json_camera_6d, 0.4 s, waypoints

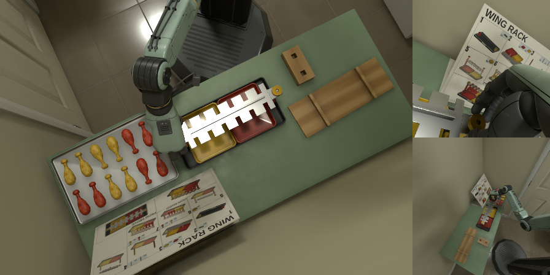R -81 3 1019, 1 11 99, 14 98 -11, 21, tips 19 36 149, 32 77 150, 8 76 150, -14 49 71. Base. Camera 2028, -1 -12 -99
{"arm": {"position": [-0.081, 0.003, 1.019], "rotation": [0.990, -0.144, 0.001, 0.143, 0.984, -0.110], "gripper": 0.021, "thumb": [0.019, 0.036, 0.149], "index": [0.032, 0.077, 0.150], "middle": [0.008, 0.076, 0.150], "ring": [-0.014, 0.049, 0.071]}, "base": [0.000, 0.000, 0.000]}

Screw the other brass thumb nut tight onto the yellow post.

{"arm": {"position": [-0.080, 0.003, 1.019], "rotation": [0.928, 0.368, -0.052, -0.372, 0.923, -0.101], "gripper": 0.006, "thumb": [0.020, 0.047, 0.146], "index": [0.030, 0.071, 0.149], "middle": [0.008, 0.072, 0.148], "ring": [-0.014, 0.050, 0.068]}, "base": [0.000, 0.000, 0.000]}
